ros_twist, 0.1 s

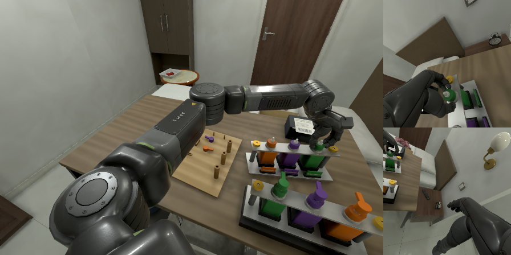R 365 -335 1190, 0 0 -100, 100 0 0, 96, tips 15 -12 123, 21 106 124, 4 106 125, -13 107 122, -28 104 102. L 661 141 981, -1 0 -100, -89 46 1, 33, tips 16 -23 125, 24 -71 125, 6 -71 126, -10 -40 66, -21 -39 60. Base. Head 54 37. Camera 63 70 1397, 44 65 -62, 81 -59 -3

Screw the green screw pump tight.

right_twist: {linear: {x: 0.000, y: 0.000, z: 0.000}, angular: {x: 0.00, y: 0.00, z: 0.00}}
right_gripper: {position: 0.096}
right_thumb: {thumb_x: 0.000, thumb_y: 0.000, thumb_z: 0.000}
right_index: {index_x: 0.000, index_y: 0.000, index_z: 0.000}
right_middle: {middle_x: 0.000, middle_y: 0.000, middle_z: 0.000}
right_ring: {ring_x: 0.000, ring_y: 0.000, ring_z: 0.000}
right_little: {little_x: 0.000, little_y: 0.000, little_z: 0.000}
left_twist: {linear: {x: 0.002, y: 0.000, z: 0.006}, angular: {x: 0.01, y: 0.00, z: 1.57}}
left_gripper: {position: 0.033}
left_thumb: {thumb_x: 0.000, thumb_y: 0.000, thumb_z: 0.000}
left_index: {index_x: 0.000, index_y: 0.000, index_z: 0.000}
left_middle: {middle_x: 0.000, middle_y: 0.000, middle_z: 0.000}
left_ring: {ring_x: 0.000, ring_y: 0.000, ring_z: 0.000}
left_little: {little_x: 0.000, little_y: 0.000, little_z: 0.000}
cmd_vel: {linear: {x: 0.000, y: 0.000}, angular: {z: 0.00}}
head: {pan: 0.00, tilt: 0.00}
